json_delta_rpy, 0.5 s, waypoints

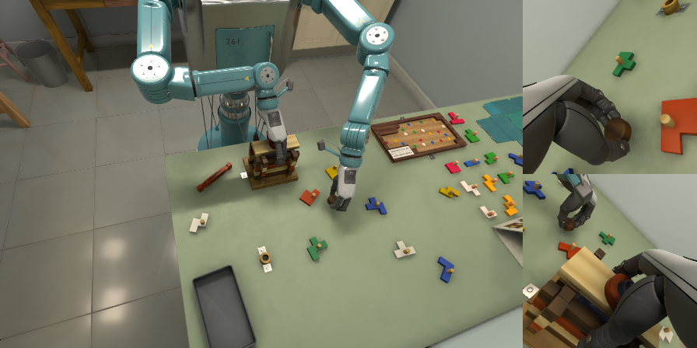R 500 8 124, 0 3 -100, 100 3 0, 90, tips 16 -4 125, 24 102 126, 7 101 125. L 682 167 40, 1 0 -100, -97 24 -1, 27, tips 15 -25 124, 24 -67 125, 7 -67 125. Base. Camera 942 -229 761, -48 23 -85, 28 95 10

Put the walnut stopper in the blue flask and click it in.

{"right": {"position": {"x": -0.1, "y": -9.6, "z": 70.6}, "rotation": {"roll": -1.1, "pitch": -0.6, "yaw": 1.8}, "grip": 0.75, "thumb": {"thumb_x": -0.1, "thumb_y": 10.6, "thumb_z": -0.6}, "index": {"index_x": 0.0, "index_y": -10.2, "index_z": -0.4}, "middle": {"middle_x": 0.0, "middle_y": -9.8, "middle_z": -0.1}}, "left": {"position": {"x": -28.0, "y": -25.5, "z": 69.2}, "grip": 0.13, "thumb": {"thumb_x": 1.6, "thumb_y": -15.0, "thumb_z": -3.6}, "index": {"index_x": -1.3, "index_y": 7.9, "index_z": -2.0}, "middle": {"middle_x": -0.2, "middle_y": 6.3, "middle_z": -2.6}}, "base": {"forward": 0.1, "left": -0.1, "turn_left": 0.0}}
